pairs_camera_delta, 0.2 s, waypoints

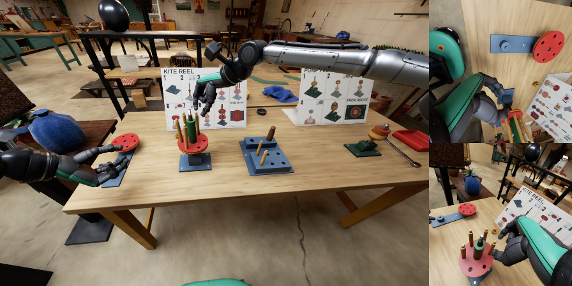R -48 -110 470, -33 79 52, -59 -60 53, 14, tips 15 26 124, 15 68 125, 7 43 74, -10 40 66, -21 39 59. L -277 35 422, 66 -39 64, 11 -79 -60, 32, tips 15 -24 124, 24 -70 126, 6 -71 125, -10 -40 66, -22 -39 59. Base. Head -5 32. Camera 1248, 2 -74 -68

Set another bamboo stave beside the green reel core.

R: position x=+27 y=+8 z=-3 rotation rx=-0.6 ry=+4.1 rz=+3.7 grip=+1 thumb thumb_x=+0 thumb_y=-1 thumb_z=+0 index index_x=+0 index_y=+1 index_z=+0 middle middle_x=+0 middle_y=+0 middle_z=-1 ring ring_x=+0 ring_y=+0 ring_z=+0 little little_x=+0 little_y=+0 little_z=+0 | L: position x=+1 y=+0 z=+0 rotation rx=+0.2 ry=+0.4 rz=+0.1 grip=-1 thumb thumb_x=+0 thumb_y=+0 thumb_z=+0 index index_x=+0 index_y=+0 index_z=+0 middle middle_x=+0 middle_y=+1 middle_z=+0 ring ring_x=+0 ring_y=+1 ring_z=-1 little little_x=+0 little_y=+0 little_z=+0 | base forward=+0 left=+0 turn_left=+0.0 | head pan=+0.2 tilt=-0.1
